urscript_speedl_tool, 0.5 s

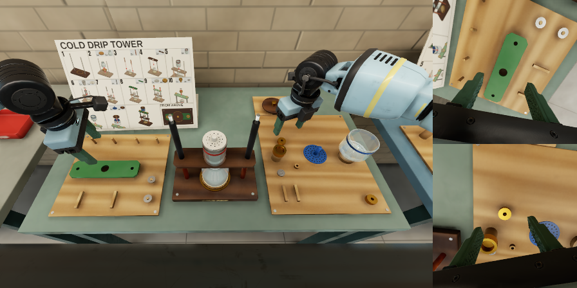R 229 482 401, -1 100 0, 94 1 35, 73. L -321 423 285, 0 100 9, 17 8 -98, 68. Base. Head 0 55. Camera 566, 0 82 57, 100 0 0

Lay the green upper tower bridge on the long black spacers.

speedl(in_tool([0.000, 0.000, 0.000, 0.00, 0.00, 0.00]), a=5) # right
rq_move(86) # right
speedl(in_tool([-0.050, -0.009, 0.035, -0.13, -0.02, 0.26]), a=5) # left
rq_move(97) # left
set_base([0.000, 0.000, 0.000])
set_head([0.00, 0.00])
